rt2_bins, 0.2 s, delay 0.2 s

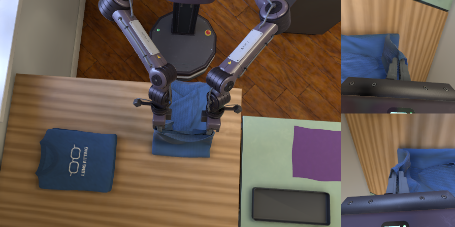R 723 -101 1009, 51 -1 -86, -86 1 -51, 4. L 723 105 1009, 50 -1 -87, 87 -1 50, 4. Base. Camera 814 -58 2074, -14 0 -99, -6 100 1

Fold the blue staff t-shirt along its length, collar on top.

0 132 128 128 128 128 128 253 132 127 128 128 129 130 255 125 129 128
